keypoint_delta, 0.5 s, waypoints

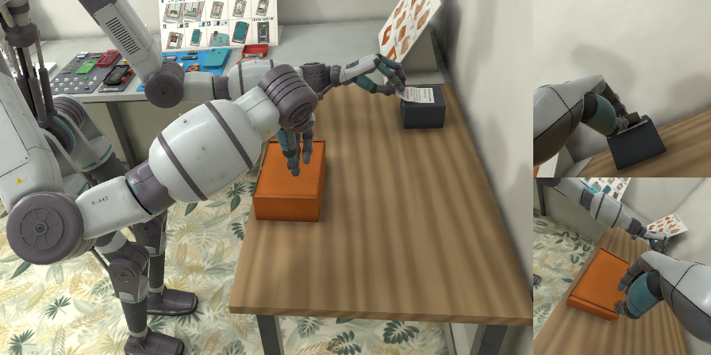R -3 618 823, -1 100 -3, 25 3 97, 25, tips 21 35 153, 30 80 155, 6 80 155. L 302 677 1209, 81 52 -26, -53 85 5, 0, tips 22 -49 152, 29 -63 154, 6 -66 154. Base. Camera 1531, -7 62 78, 99 11 0

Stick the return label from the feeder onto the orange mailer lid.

R500500500498500496500500504t501500500i500500500m500500500 L486434471501498500501498500t501491497i499509497m500503499 B500500500
